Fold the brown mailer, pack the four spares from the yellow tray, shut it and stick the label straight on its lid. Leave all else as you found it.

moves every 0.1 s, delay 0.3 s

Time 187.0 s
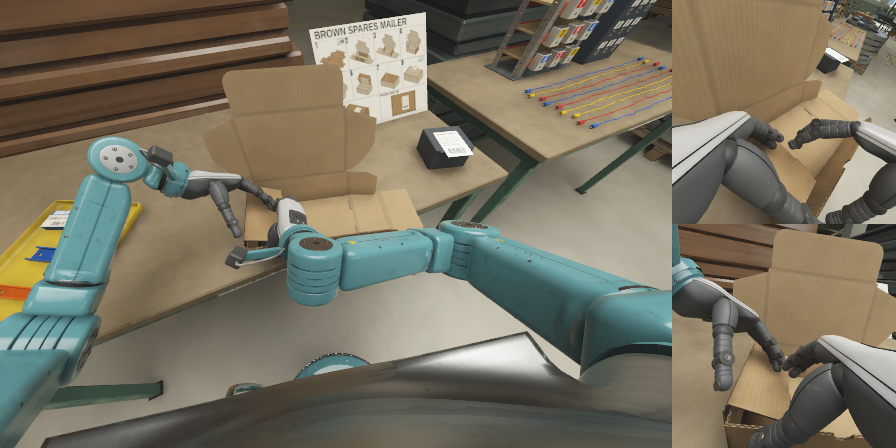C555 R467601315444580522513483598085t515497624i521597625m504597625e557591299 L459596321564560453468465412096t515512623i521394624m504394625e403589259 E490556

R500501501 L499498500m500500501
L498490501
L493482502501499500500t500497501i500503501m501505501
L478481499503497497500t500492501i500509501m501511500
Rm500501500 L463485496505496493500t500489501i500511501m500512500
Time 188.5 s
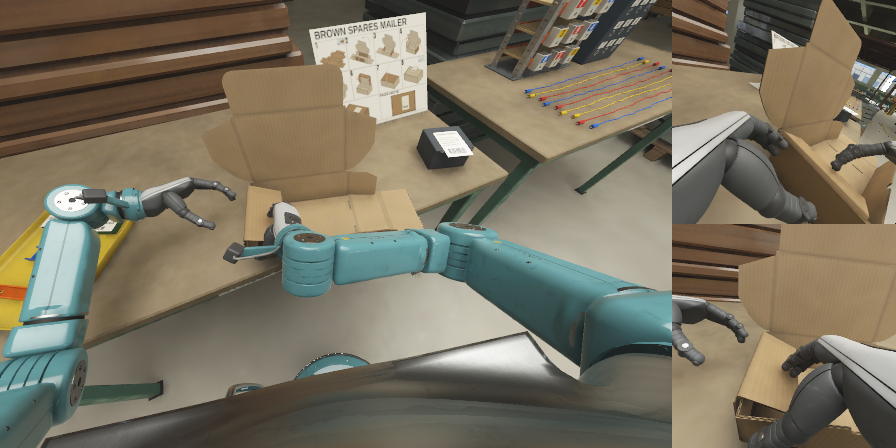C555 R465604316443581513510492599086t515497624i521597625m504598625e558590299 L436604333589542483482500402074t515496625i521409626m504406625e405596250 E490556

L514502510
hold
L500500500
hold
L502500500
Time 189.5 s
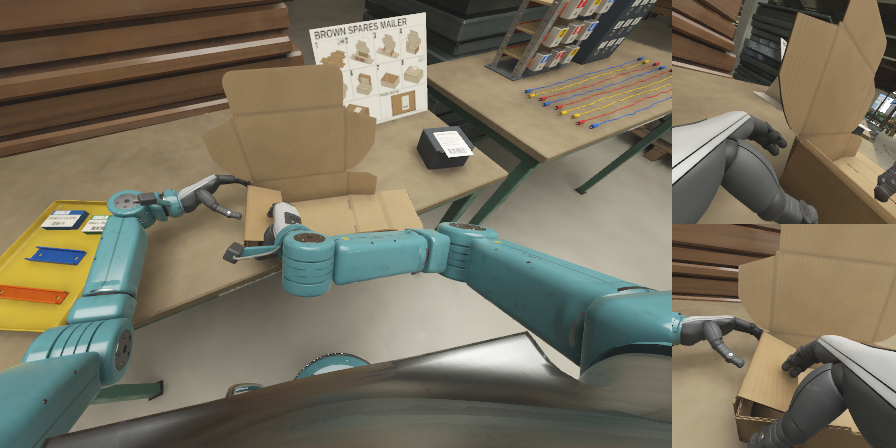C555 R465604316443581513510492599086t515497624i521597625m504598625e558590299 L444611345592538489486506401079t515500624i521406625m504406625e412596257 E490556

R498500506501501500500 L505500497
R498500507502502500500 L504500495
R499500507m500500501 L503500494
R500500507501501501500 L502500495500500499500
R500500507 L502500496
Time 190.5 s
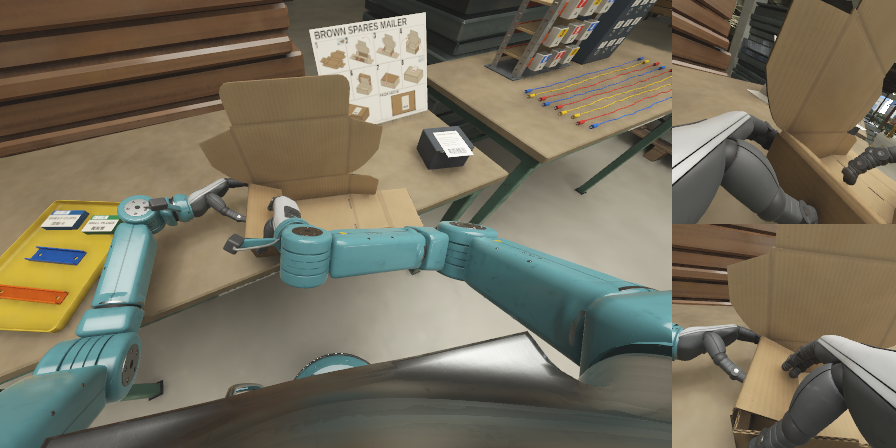C555 R464604320442580516513490599089t514493624i521597625m504597626e558590300 L449610341592537489486506401081t515500624i521404625m504406625e414599253 E490556

Rt501506501
R500500500 Li500506501
Rt502506502m501501500 Li500504501
R500500501 Lt500494500i500506501m500502500
R500500502 Lt501487500i500510501m500505500
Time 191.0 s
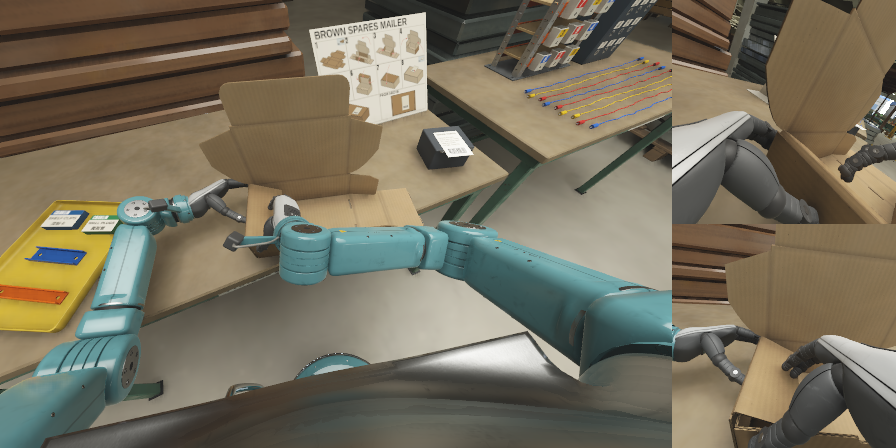C555 R464604321443580515513491599087t515495624i521597625m504597625e558590300 L449610341592537489486506401082t515501625i521404625m504405625e414600252 E490556

R500501504499499501500 Lt501480500i499514501m500507500
R500501504 Lt501484500m500506500
R499502504498499500500t501502500i500499500m500499500 Lt501490500i500511501m500505500
R498504504492497500500t500504501i500496501m500498500 L502501499t502497500i500507500m500503500
R497506504487495501500t501508501i500494501m500497500 Lt502501500i500505500m500501500
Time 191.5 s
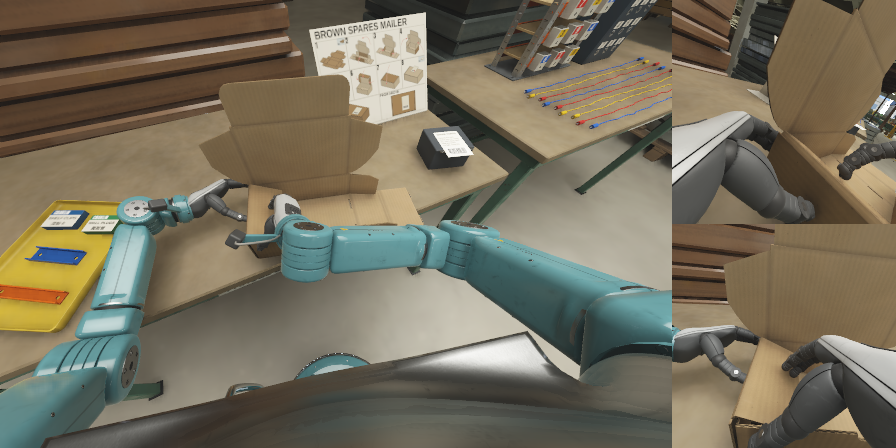C555 R464604321442580514512492599086t515496625i521597625m504598625e559589300 L449610341592537489486506401068t514491625i521408626m504409625e414599253 E490556

R497507503486493502500t501507502e508495504 Lt502503500i500504500
R497507502487492503500t501507501 L502501499t502504500i500503500m500499500
R497507501488491503500t501506501i500499500 Lt502504500i500502500
R496506501489491502500t501506501 Lt501504500
R496506500489493501500t500504501 Li500502500
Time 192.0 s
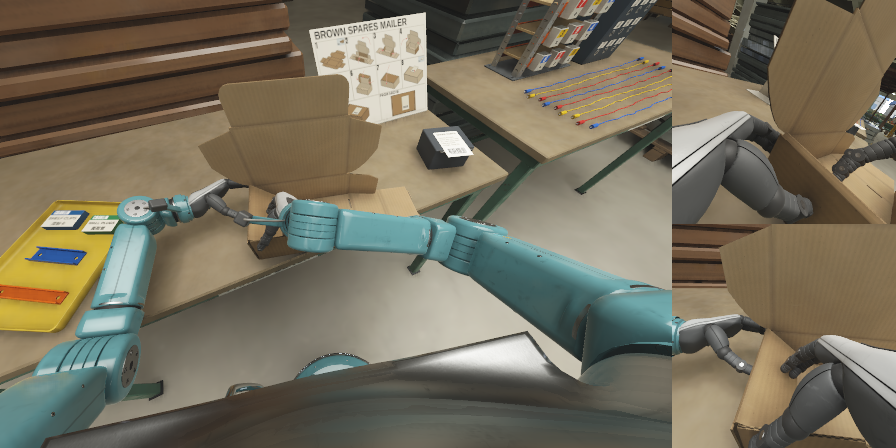C555 R463607322440579492502511599084t514495625i521593626m504595625e562588302 L449611341592537489486506401069t514493625i521408625m504410625e414599253 E490556

R496506499489495501500t500502500i500501500m500501500 Lt501503500
R495506498489496501500t500502500
R495506498491497501500t500502500 Li500502501
R497504499494498500500t500501500m500501500
R499503499
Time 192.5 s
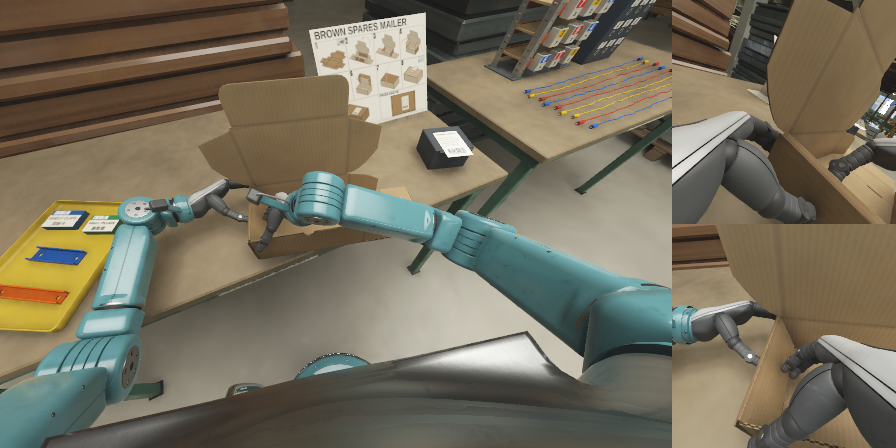C555 R461609321440574470491530595085t515495624i521595626m504595625e563587303 L450611341592537489486506401074t515497625i521407625m504409625e414600253 E490556

R499502499i500501500
Rt500501501
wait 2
R499503497498498504500t500507501i500498500m500499500 Li500502500
R499503494496496508500t500511502i500495500m500498500
R498503494496494507500t500514502i501492501m500497500 L502501500t500501500
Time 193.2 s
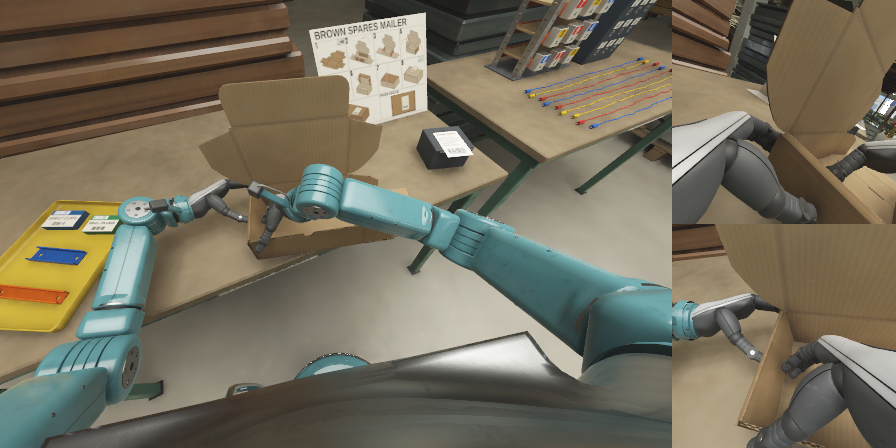C555 R461610320440572466489535593089t515492624i520596626m504596625e562587303 L450611341592537489486506401075t515498625i521407626m504409625e414600253 E490556

R497503496497493503500t499510501i501493501 Li500501500
R496502497499493501500t499506500i501495500 L503501500
R495502498500493501500t499502500i501497500m500501500 L504502501
R495501497501493502500t498500500
R495501497502493502500t498500500i503498501 L504503500t501499500i500499500m500497500
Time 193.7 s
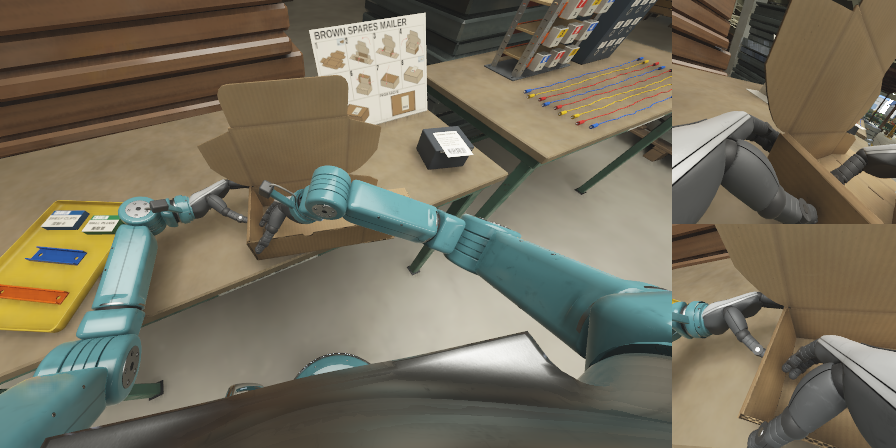C555 R460610319438566458480539590079t517499625i519595626m504593625e565588302 L450611341592537489486506401076t515499625i521407625m504409625e414600253 E490556

Rt498500500i503499501 Lt501499500
Rt498500500m500501500
L504502500i500499500
Rt498500500i504500500
R496500497m500501500
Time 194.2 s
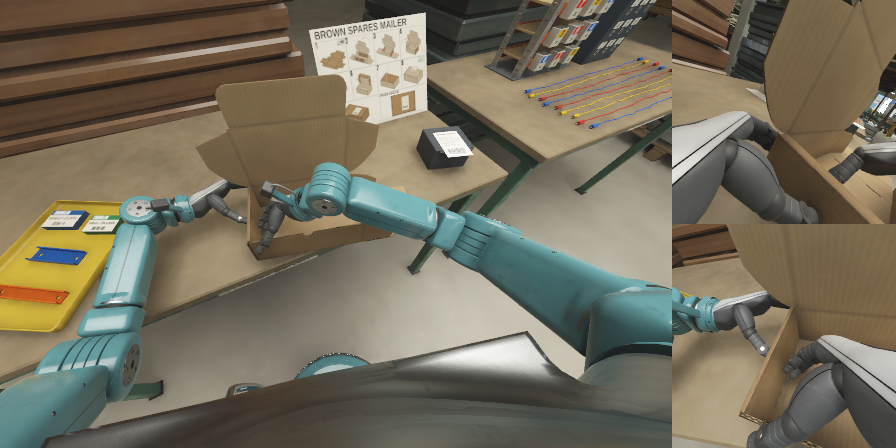C555 R460610319440566455474536589083t517496625i517594625m504594625e565587302 L450611341592537488485505401081t514502624i521407625m504406625e414599253 E490556

Lt501497501
hold
Lt501496501
Rt499500500 Lt502496501
hold
R496500497499498501500 Lt502495501
R496499497494500503500e499499502 Lt502495500
R496498496488502504500
R497497496484503505500 Lt502495500
R497497495484503505500t500501500i502502500m500502500 Lt502494501
R496498496486504505500i503501501 Lt502493501
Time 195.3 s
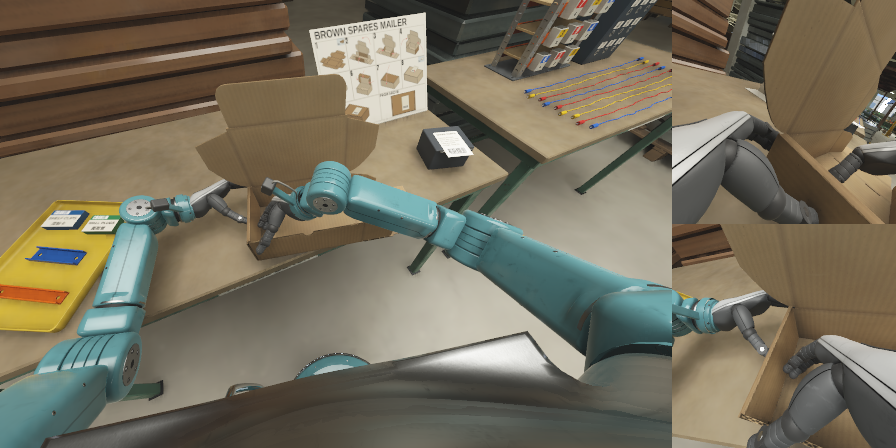C555 R460609318437562452476543587085t515495624i518595625m504595625e566587302 L450611341592537488485505401081t515502624i521406626m504406625e414599253 E490556

R496499497487505505500
R496500498488505505500i503499501 Lt502492501
R496500498488506505500i504499501
R495501498488506505500i504499501 Lt503491502
R495500498488506505500i504499501
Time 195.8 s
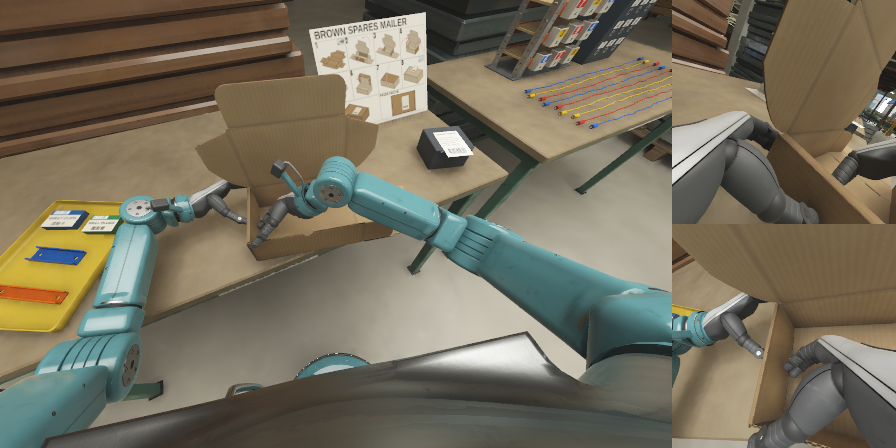C555 R460607318428544447481561577086t516496624i519598625m504597625e566589300 L450611341592537488485505401081t515502624i521406626m504406625e414599253 E490556

R494501500490507504500i504499500
R492501502493508504500 Lt503491501
R491501504495509504500 Lt503491501
R491501504496510503500i504503499 Lt503491501
R491502502499511502500i504504499 L506502500
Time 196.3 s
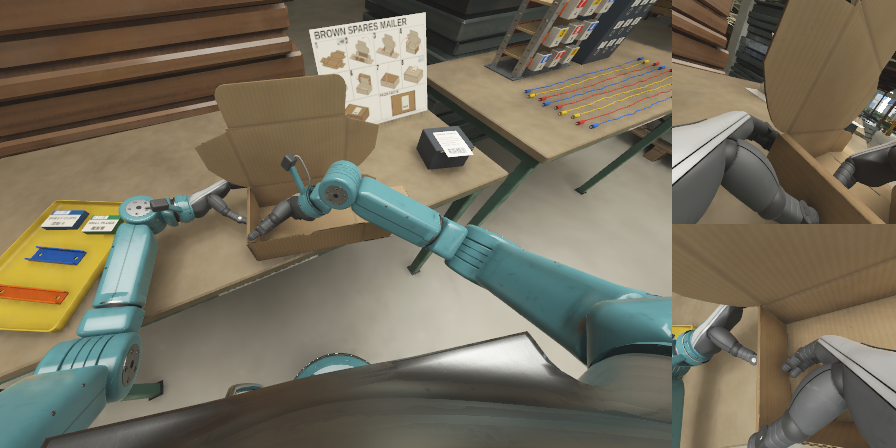C555 R459607320417532453489572568084t516496624i521594626m504597625e566593297 L450611341592537488484506401080t515501625i521406626m504406625e414599253 E490556

R491502500502511502500i504504499
R492502499507506502500 Li500501500
R493503500510500502500i503502500 Lt504494500
R494503501512497502500 Lt504495500i500502500
R495503501513496502500i502500501e503500499
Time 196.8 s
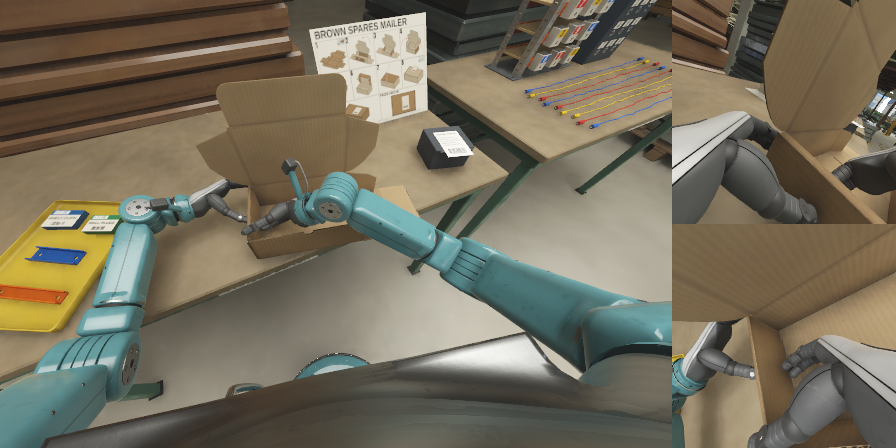C555 R456608323409531471502571570086t516496624i522598625m504597625e564597292 L450611341592537488484506401078t515498625i521405625m504406625e414599253 E490556

R495504501514496501500t499501500i502498501e504500498 Lt504496501
R496506501516496501500t497503500e503502496
R496508501516497501500t494505501i502495501 Lt504497501i500503501
R496509500514498501500t491508501
R496508499509498500500t489509502i503494501
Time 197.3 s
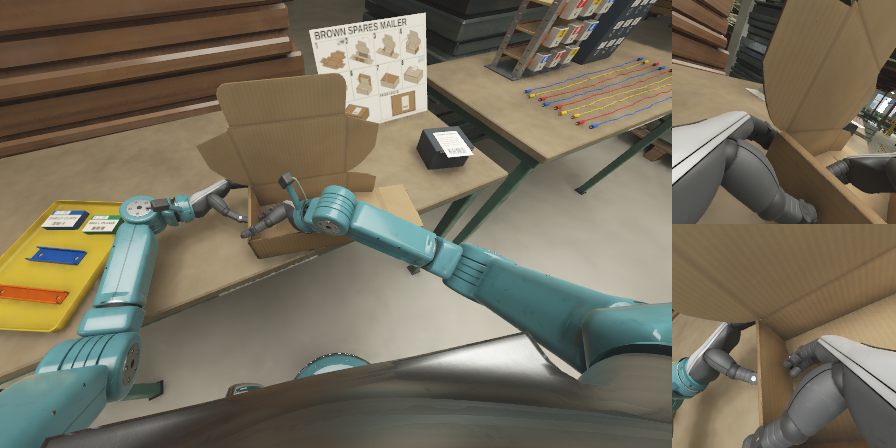C555 R456610325410536476499553585093t522491623i521601625m504597625e566598291 L450611341592537488485506401078t515498625i521405625m504406625e414599253 E490556

Rt487512502 Lt504498500i500504500
Rt484513503i503493502
Rt482515503
Rt481516503i504492502 Lt504498501
Rt479519502
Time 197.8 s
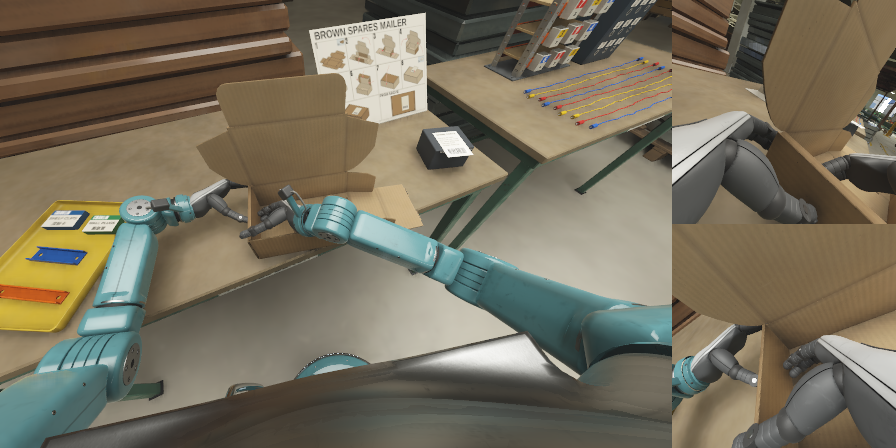C555 R455610325410538479497543590095t528489623i520600625m504597625e567599290 L450611342592537488485506401078t515499624i521406625m504406625e414599254 E490556

Rt478520502i504492501
Rt476522502i503491502 Lt505498501
Rt474522501
Rt474523501i503490502 Lt505499500
R498509498503500499500t475524501i504489502 L504501499
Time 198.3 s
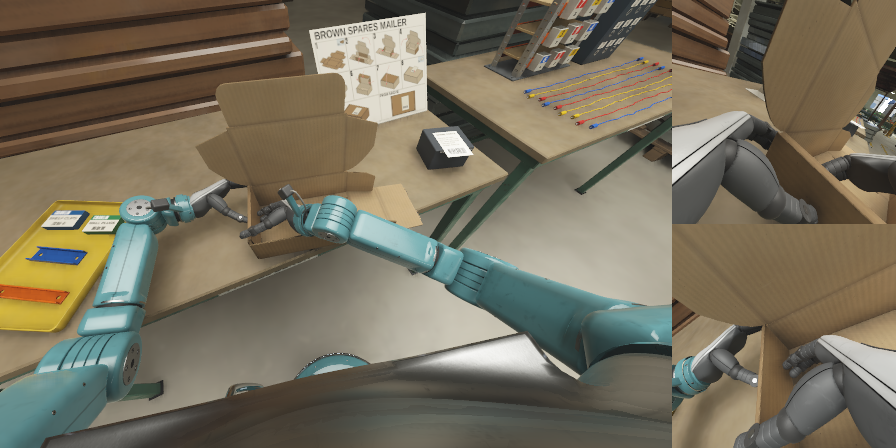C555 R455610325410538479498544590093t526490623i521600625m504597625e566599290 L450611342592537488485506401078t515499625i521406625m504406625e414599254 E490556

R499510498t475525500
R499511498504500499500t475525500 L503500499
R499511498505500498500t475526500i502490501 L502500500i500504501
Rt475526500
Rt475526500i501490501 L502500500
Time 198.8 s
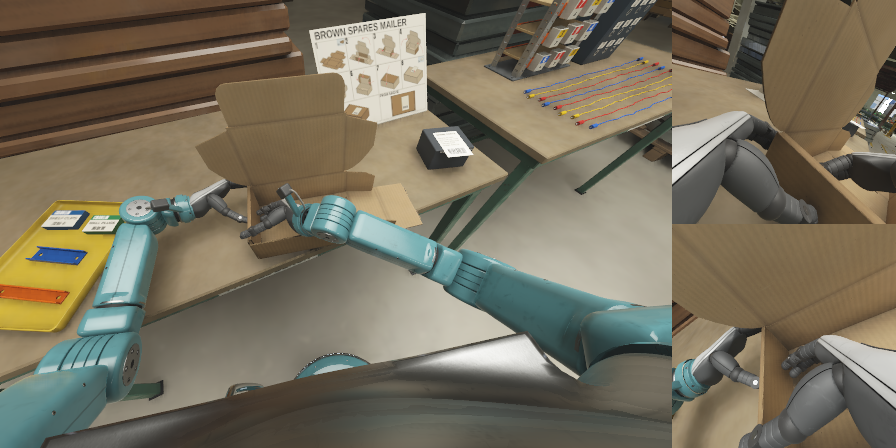C555 R455609325409538482500544590090t523492624i522598626m504597625e566599289 L450611342592537488485506401079t515499624i521406625m504406625e414599253 E490556

R501512498504501498500t475526499 L500500500t505500501
R502511498504504496500 L499499500
R502512498t475525498 Lt504500500
Rt476524498i500496500
R502514500i500498500 L500500501t502499500i501505501
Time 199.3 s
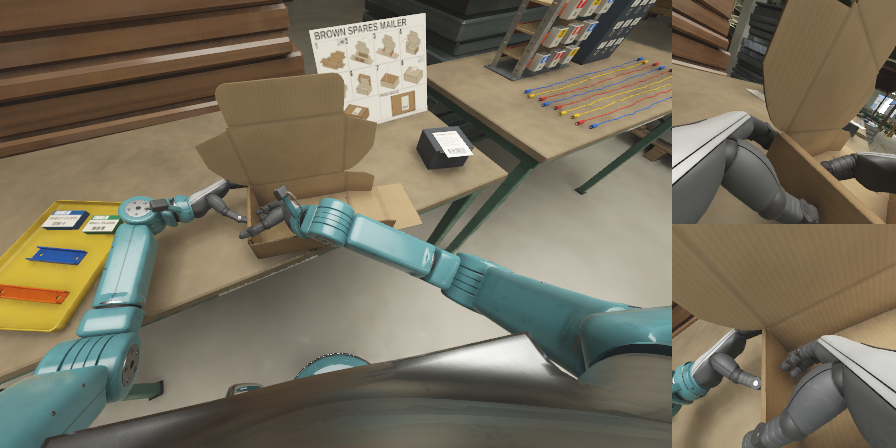C555 R455608325410540487505542591083t520497625i523592626m504597625e564600288 L449611342592537489485506401079t517500625i521406625m504406625e414599253 E490556

R502514500503500498500t476522498i499499500 Lt501499500
Rt476521498i499499500 Lt500499500
Ri499500500
R503515501t476519497i500501500 Lt499498500
Rt475519497i500502500 Lt499498500
Rt475518497i500502500 Lt498498500i501505500
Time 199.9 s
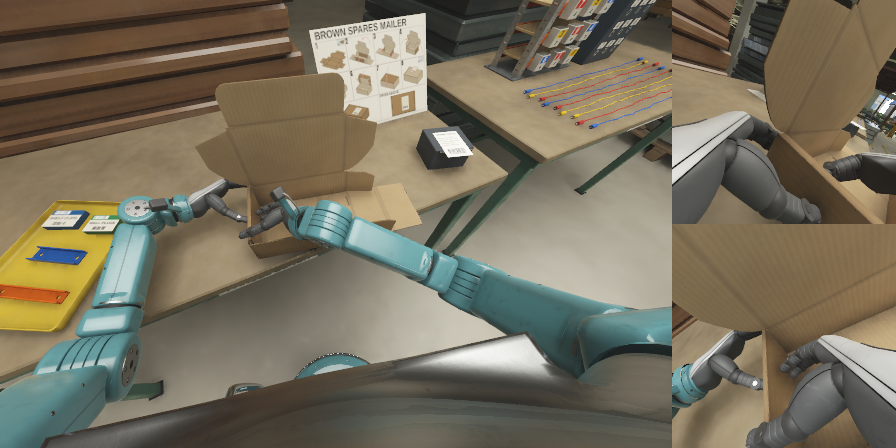C555 R455608325409541488506541591081t518499625i522593626m504597625e563601287 L449611342592537489486506401080t518501624i521406626m504406625e414599253 E490556

R505515502502503498500i500503500
R507515504501506499500t474517497
Ri500502500
R506514503503502498500t475518497i500502500 Lt499500500
hold
hold
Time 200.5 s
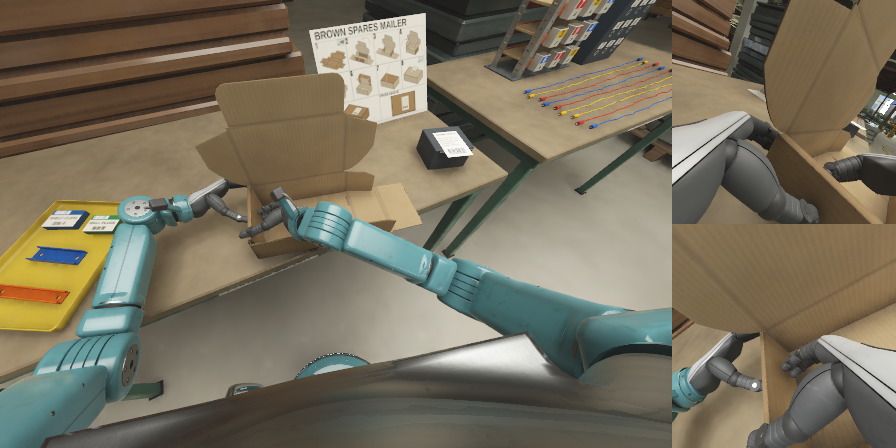C555 R456608326409540492511543590085t516497624i521596626m504597625e563602286 L449611342592537489486506401078t516499624i521406625m504406625e414599254 E490556

Ri499500499 Lt500501500i500504500
R504514502502498498500t477520498
R502515502501493499500 L501501500
R500515503500488500500e513491513 L502501501
R499513503499488500500i500499500e512489515 L503501501i500504501
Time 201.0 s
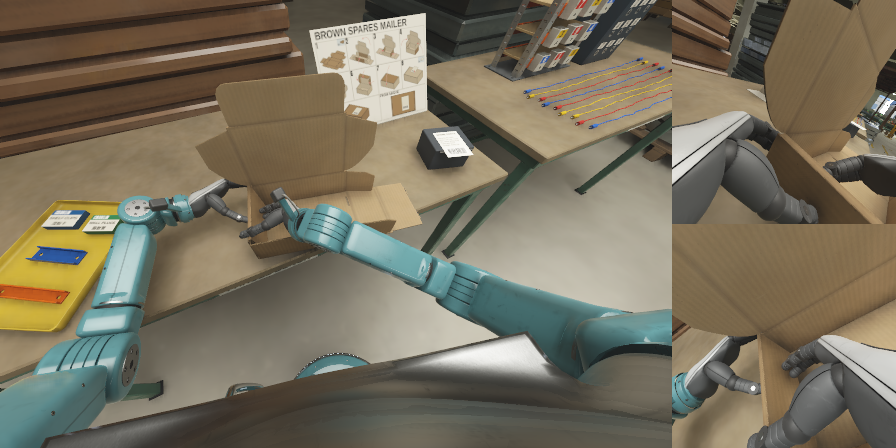C555 R456608326409540493512543590087t516496624i521598625m504597625e562602285 L449611342592537489486506401079t515500624i521406625m504406625e414599253 E490556

R500511503497490500500t478520498i500499501 L504501501
R501508501493492500500
R501505500489493500500t482519498i502497501
R501502498485494500500t485518499i502495501 Lt501498501i500505501
R502500496484495501500i501493501
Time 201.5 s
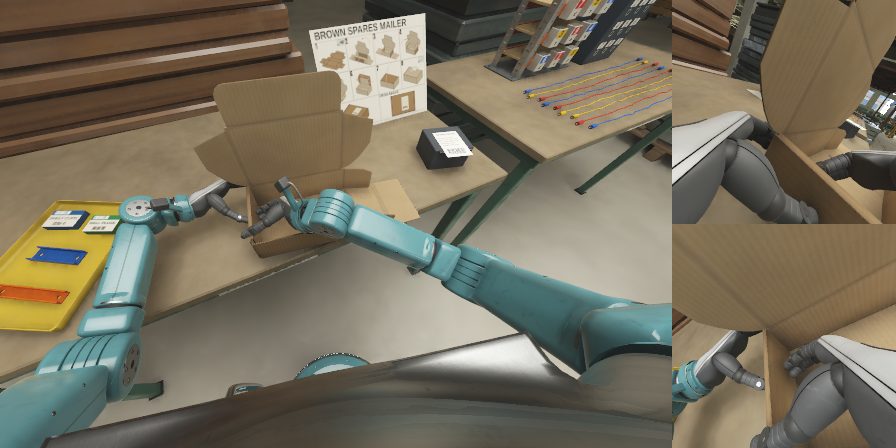C555 R455608326410536476497550586087t510497624i520601625m504597625e565597293 L450611342592537489486506401081t515502624i521406625m504406625e414599254 E490556

R502501497491495502500t491514499i500492502 Lt501496501
R501502499499494502500t495510500i499492502
R500503499501495502500t498508500i499491502m500498501 Lt501495500
Rt500506501 Lt501495500
Rt501505501i500491502 Lt501495500i501502500
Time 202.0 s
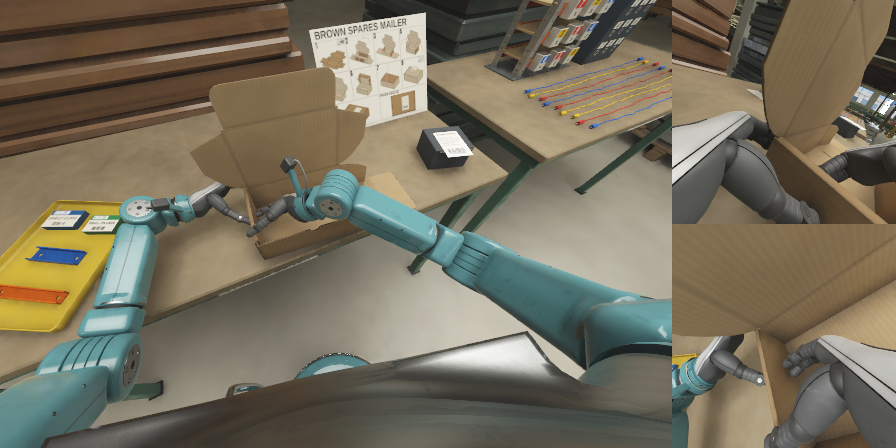C555 R456606325411531465493565575080t501504624i522601625m504598625e566594296 L450611342592537489486506401081t515503624i521408626m504406625e414600253 E490556

Rt503504501i500491502 Lt501495500
Rt504503500i500491501 Lt501494501i501501500
Rt506502500i500491501
R498501497499497500500t507500500
R500500496496493498500t508498500m500501499 L501501501t501493501i500499500
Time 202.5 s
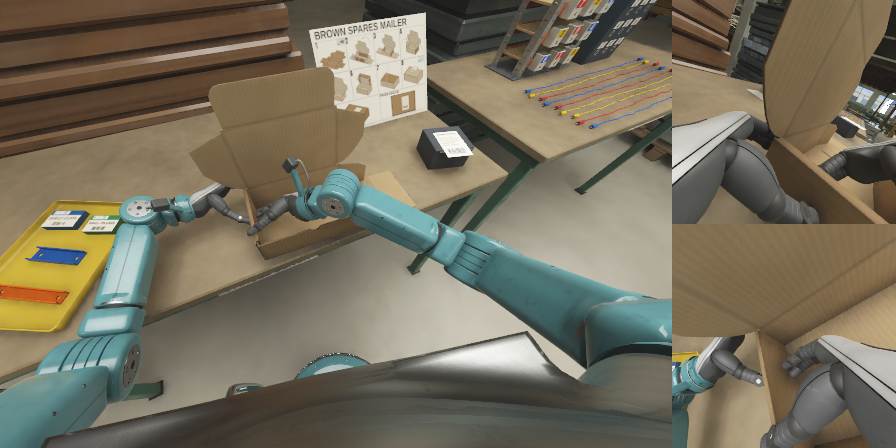C555 R456607325412530464491565576079t506503625i521598626m504596626e566594296 L450611341592537489486506401080t515502624i521408626m504406625e414600253 E490556

R502498494494489497500t506495500
R503499494497489500500t503494500 Lt501492501
R502501495501491503500t501495500i499494501 Lt500491501i500499500
R500501496502494503500t500497500i499495501
Lt500490501
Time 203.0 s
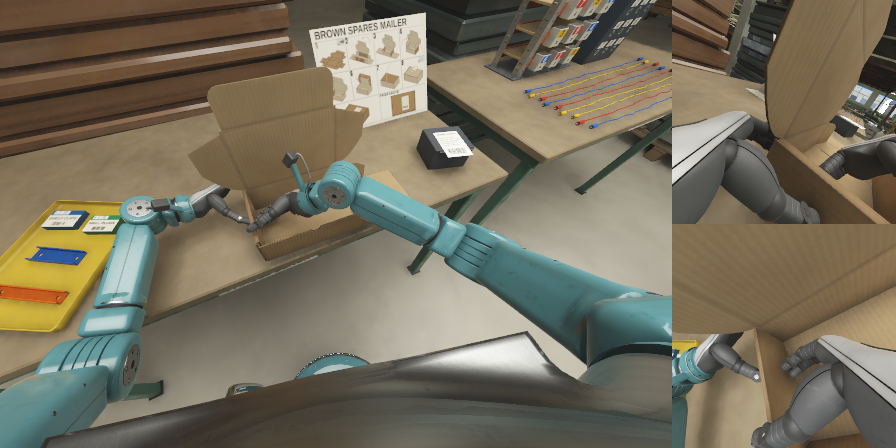C555 R458606324417531454486568572081t515500625i521596626m504597625e567591299 L450611341592537488485506401081t516503624i522407626m504406625e414599253 E490556

Ri500496501
Lt500489501
hold
Ri501497500
Lt500489501
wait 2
R497502497499497501500
R497503497499496501500i500497501
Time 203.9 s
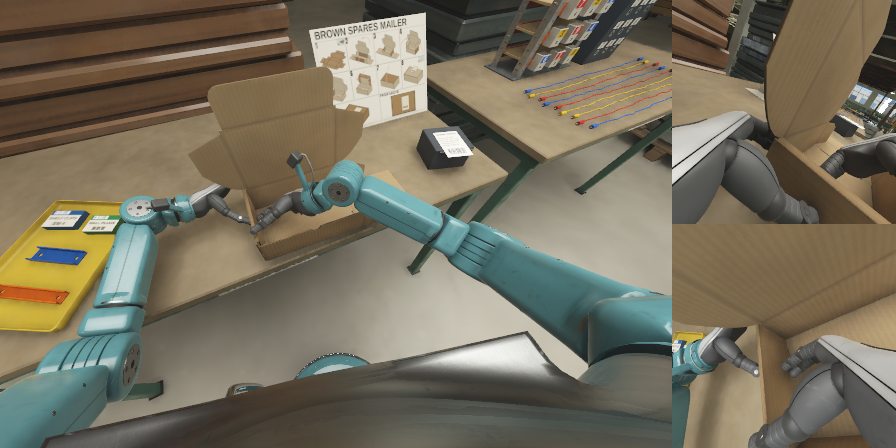C555 R459607324418530451481566573085t515497625i521596625m504597625e568591299 L450611341592537488485505401080t515501624i522406626m504406625e414599253 E490556

R497506497 Lt501489501
R497509496 Li499500500
R497511496
R496512496i500499500
R496513496
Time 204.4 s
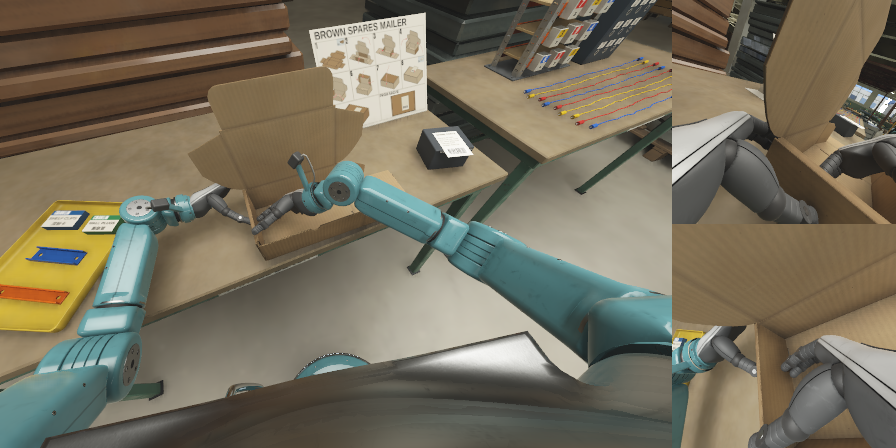C555 R459608324419530450480566572085t515497625i521595626m504597625e568591298 L450611341592537488485505401079t515500624i521406626m504406625e414599253 E490556

R496513495i500501499
R497512495t495506500
Rt493508501i500502500
Rt492510501i500502500m497505500 Li501500500
R497510495t491511502
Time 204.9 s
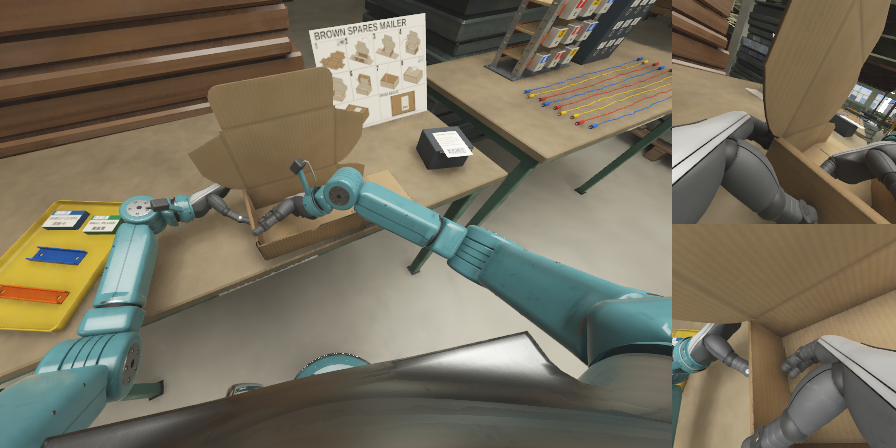C555 R458611325419529450479566572089t520490623i521595625m506594625e567592298 L450611341592537488485506401079t515500624i521406626m504406625e414599254 E490556

Rt490512502i500501500m497506501
Rt489513502m496506501 Li500501500
Rt489515501m496507500 Lt502491501
Rt488516501m495507499
Rt488516501
Rt488517501
R498512495499500498500t488517501m496506499
R498512495500501497500t488518501
R498512495500501497500t488518501i501499500m495506499 L501500502
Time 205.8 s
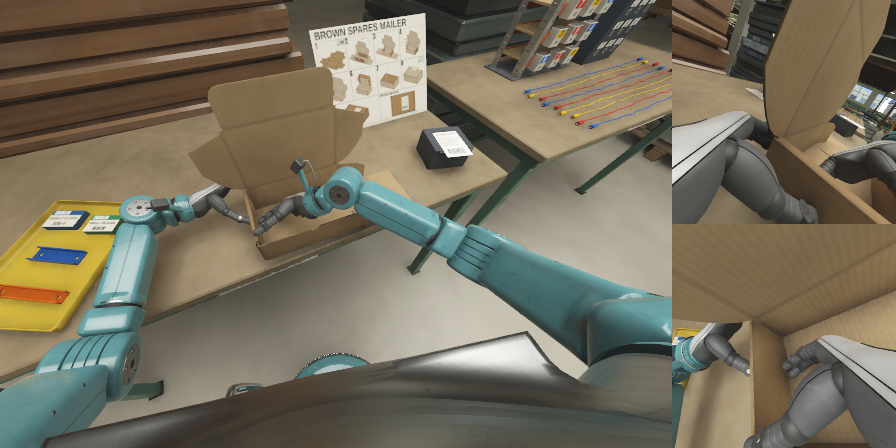C555 R458611325419528449478566572090t518492623i520598625m505596626e567592298 L450611342592537488485506401079t515500624i521406625m504406625e414599254 E490556

R499512495t487519501m495506499
Rt487520501i501498500m495506499 L500501501
Rt489520501 Lt502492501
Rm496507499
Ri501497501 L501500502t502494501
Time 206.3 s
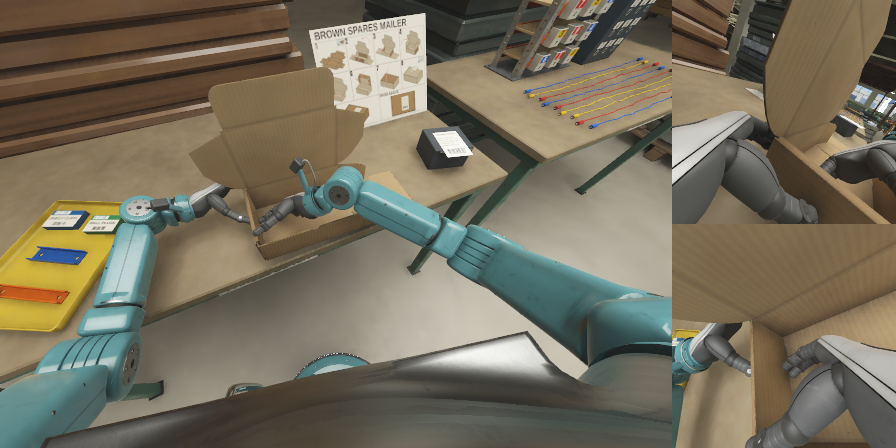C555 R459610325418529450479566572088t514494624i521599625m504596626e567592298 L450611341592537488485506401078t515499625i521406625m504406625e414599253 E490556

hold
Rt491520501i502496501
Rm496507498 Lt502495500
Ri502495501
L500501502
Rt501503501 L493501501t502495500
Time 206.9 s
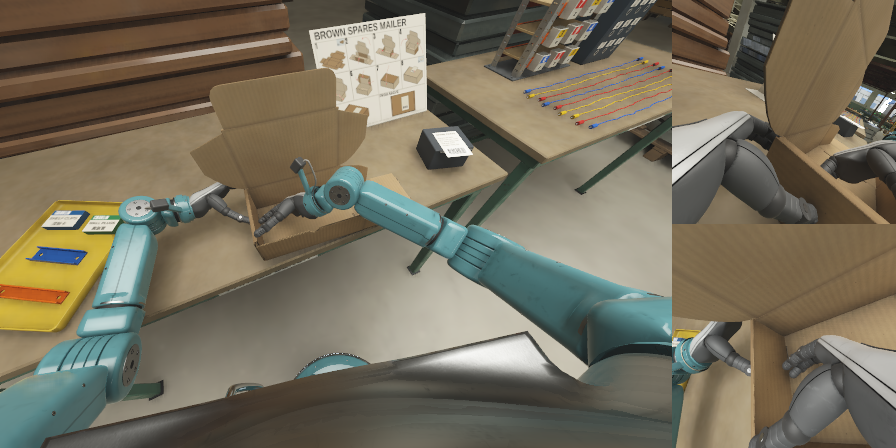C555 R459610325418528450479566572088t514495624i521599625m504597626e567592298 L450611341592537488485506401077t515499625i521406625m504406625e414599253 E490556

R498510496498500498500t505489500m494511499 L484500499t502496500
Rt507485500 L473500495t500499500
Rt508484499m493513499 L467499490500499500500t499504500
Rt510487498i500498500m493514498 L472498488497494498500t499505500
Rt511490498m493515498 L482496489495488497500
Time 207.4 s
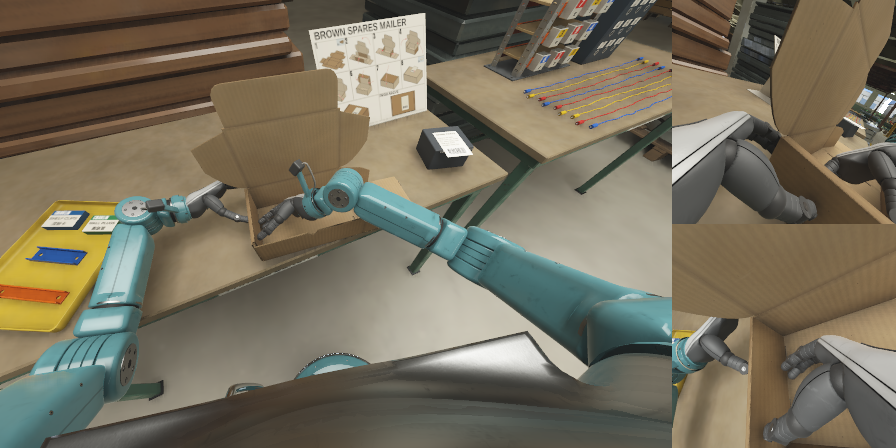C555 R458611324418531451480565574071t506509625i522596626m505593625e567592297 L445611341592537489485506401073t517495625i521406626m504406625e411598253 E490556

R499509496 L492495491494485496500t499503500
Rm492516497 L498495493493485495500
Rt503499500i500498501m492516497 L501495494492485495500
Rt501501501m492516497 L502495494493484495500
Rt500502501i500498501m492516497 L502495494493484495500
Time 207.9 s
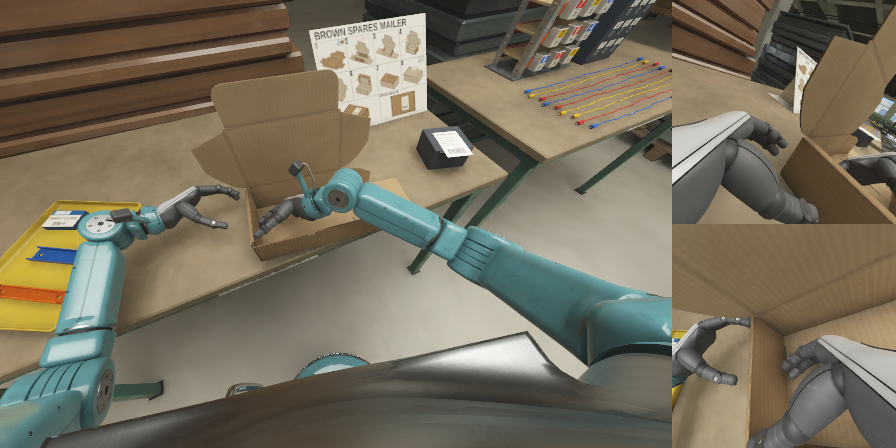C555 R458611324418531451480564574088t518492623i522597625m505594626e567592297 L436609335594533502503499400079t516500625i521406626m504406625e408602240 E490556

Rt499503501 L502495494493484494500
Rt498504501m492516497 L502495494493484495500e503505476
Rm492516496e500500501 L503495494493484495500
Rt497505501m492516496 L505495495493485495500
Rt497505501 L508495497493485495500
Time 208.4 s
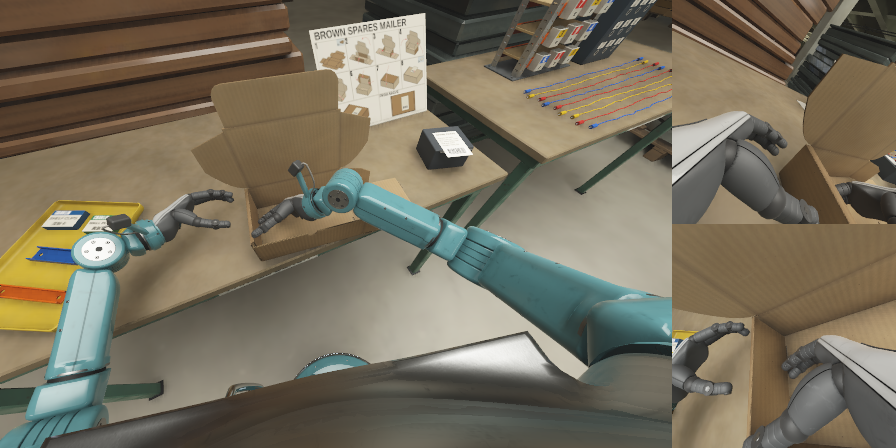C555 R458611324418531451480564574089t519492624i521598626m504596626e567593297 L437605333593526527531484406079t515501625i521406626m504406625e411606226 E490556

Rt497506500i501496500 L515497500493484495500
Rt496506500 L521498504493485495500
L523499506494487495500e533510503
Rt497506501m492516496 L519500506496490497500e523505503
L511500504498494498500e511502502
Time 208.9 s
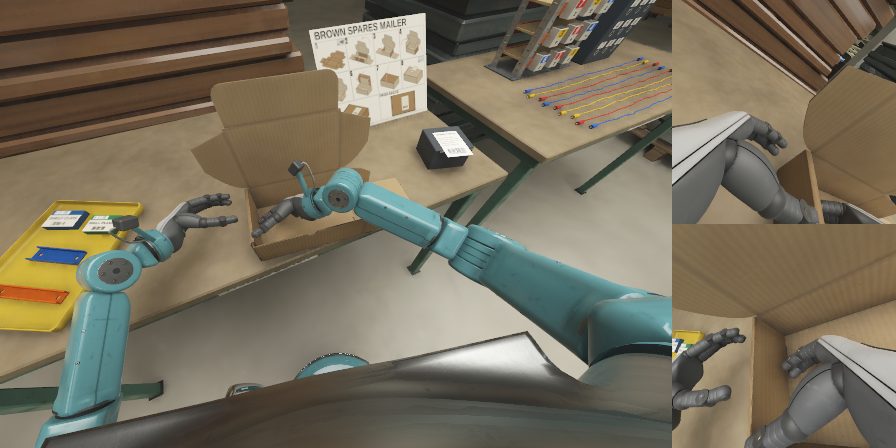C555 R458610324418530451480565574088t517494624i521598625m504597626e568592298 L442602332584523549554470422079t515501625i521406626m504406625e423610220 E490556

Rt499504501i501495501 L503500502499498499500
hold
L499501501
hold
Rt500503501i501495502
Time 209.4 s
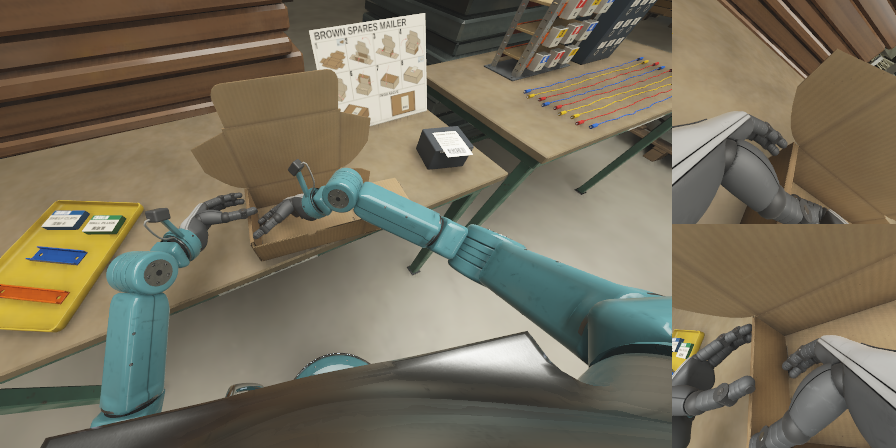C555 R458611324418530451480565574085t514497624i521598625m504597626e568592298 L448602334578522558562464431079t515501625i521406626m504406625e429612221 E490556

Ri501494502
L499502502
hold
L500501501
Rt501502500
Rm492517496
R500512498496497500500 L499504501500501500500
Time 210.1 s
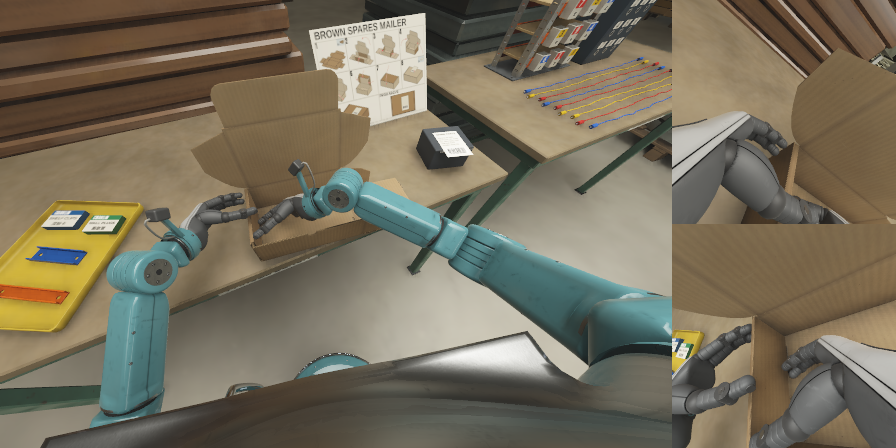C555 R458611324418530451480565574085t514497625i521598626m504597626e568592298 L448602334578522558562464430079t515501625i521406626m504406625e429612222 E490556

R503513499495493504500 L500508501500504500500
R503513500495493505500t501500500i501494500 L499511501499504500500
R501512499t500498500 L498512502
L498512501500501500500
R499512497496498499500i501498500m493519496 L499512501
Ri501499500 L499512501t497498500
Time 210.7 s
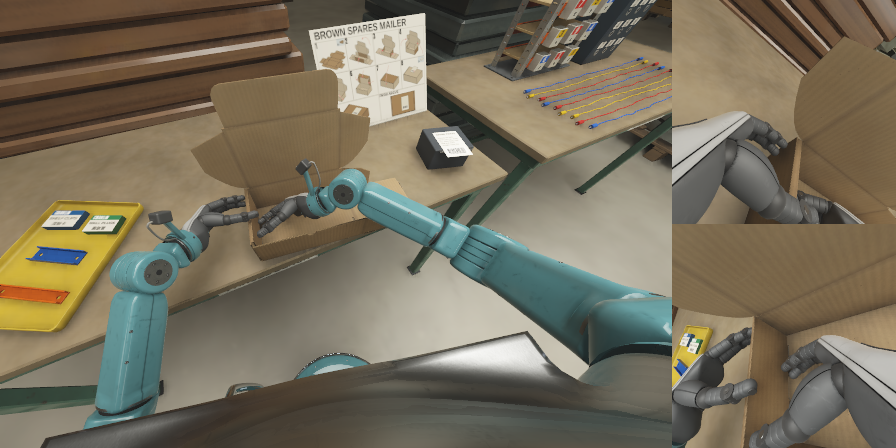C555 R459611325420525446471564571082t515498625i521594626m504596625e569592298 L448605334581522555559463428080t515501625i521406626m504406625e426611221 E490556

R499512498i501500501 L499513501t494497500
L499512501t491495500
Ri501501501
Ri501501500m494519496 Lt485492500
Ri501502500 Lt483491501
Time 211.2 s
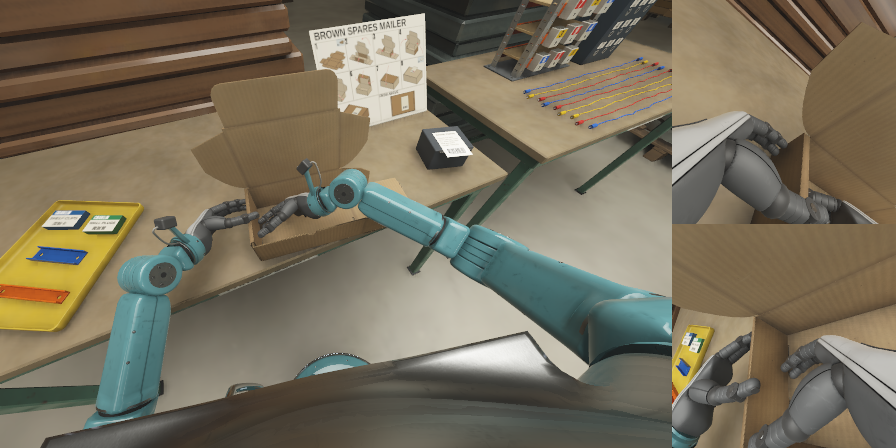C555 R459611325420525445471564571083t515497625i521594626m504596626e569592298 L448609334581521554558463428084t526505624i521406626m504406625e426611220 E490556

Ri501503499 Lt481490500
Lt480490500
Ri501503499 Lt481490500
Ri501503499 Lt480490500
Lt478489500
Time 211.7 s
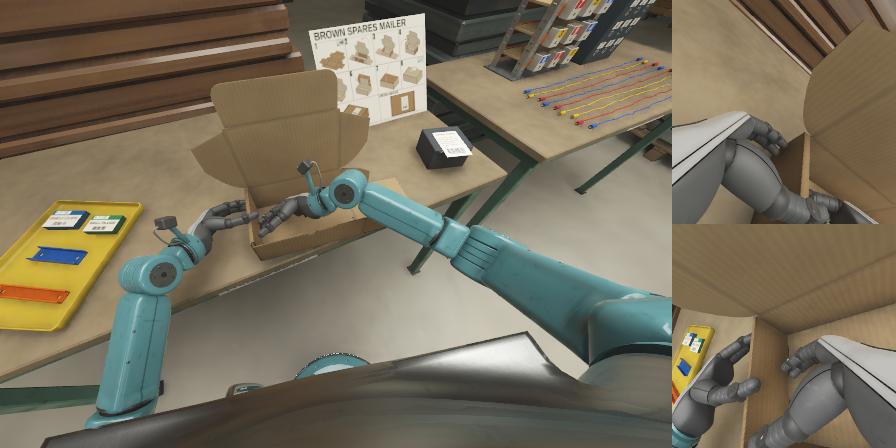C555 R459611325420524445471564571084t515497625i521595626m504597626e569592298 L448608334581521554558462428082t525503624i521406626m504406625e426611221 E490556

Lt477488500
Lt476487499
Rm494519495 Lt474486499
Ri499500500 Lt474486498
Lt474486498
